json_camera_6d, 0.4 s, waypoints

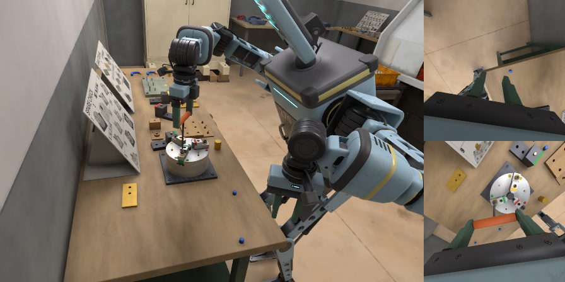R -93 -75 893, -8 84 53, 32 -48 81, 89. L 172 173 654, -7 84 53, -97 -18 16, 36. Base. Camera 661, 8 -85 -53
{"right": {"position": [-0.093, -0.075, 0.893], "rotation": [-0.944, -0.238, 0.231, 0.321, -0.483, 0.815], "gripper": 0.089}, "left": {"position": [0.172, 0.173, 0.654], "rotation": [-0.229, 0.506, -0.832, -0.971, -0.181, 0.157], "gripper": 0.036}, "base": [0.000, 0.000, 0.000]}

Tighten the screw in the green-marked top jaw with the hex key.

{"right": {"position": [-0.092, -0.077, 0.890], "rotation": [-0.820, 0.247, -0.516, -0.566, -0.483, 0.669], "gripper": 0.079}, "left": {"position": [0.172, 0.173, 0.654], "rotation": [-0.229, 0.506, -0.832, -0.971, -0.181, 0.157], "gripper": 0.036}, "base": [0.000, 0.000, 0.000]}
